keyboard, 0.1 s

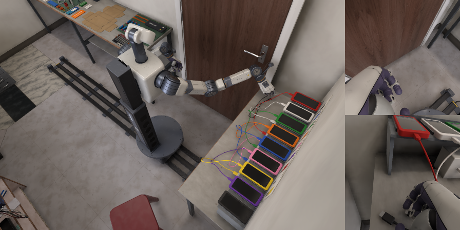R 574 1283 981, 42 89 17, 38 0 -93, 15, tips 17 26 106, 17 68 108, 6 44 74, -10 40 66, -21 39 59. L -100 1322 1272, -6 74 -67, -77 -46 -45, 14, tips 17 -26 106, 17 -67 108, 7 -43 74, -10 -40 66, -21 -39 60. Base. Camera 2104, -9 84 54, 99 10 0

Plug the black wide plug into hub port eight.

R> d5 f10 w2 x1
